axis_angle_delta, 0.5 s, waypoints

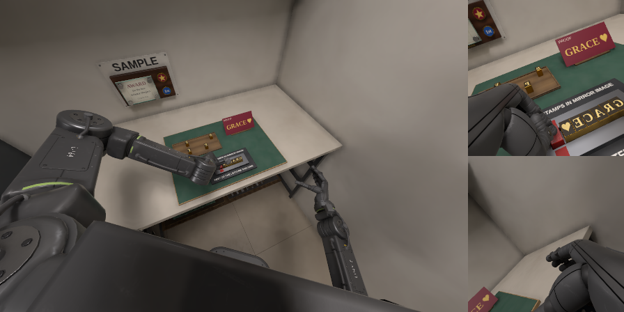R 483 -191 75, 61 78 -10, 79 -61 7, 81, tips 13 -10 103, 18 89 104, 3 90 105, -11 90 102, -24 88 86. L 465 168 54, 26 -31 -91, -78 -63 -1, 0, tips 18 -37 67, 15 -37 103, 5 -37 62, -8 -34 55, -19 -33 50. Base. Camera 121 17 625, 57 14 -81, 23 -97 0

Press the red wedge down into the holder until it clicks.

right position: 0.1 0.0 -0.1
left position: 0.2 0.0 -0.1; rotation: -0.19 -0.98 0.01 0.2; thumb: 0.1 0.0 0.1; index: -0.1 -0.4 0.1; middle: 0.0 0.0 0.0; ring: 0.0 0.0 0.1; little: 0.0 0.1 0.0
base: 0.0 0.0 0.0
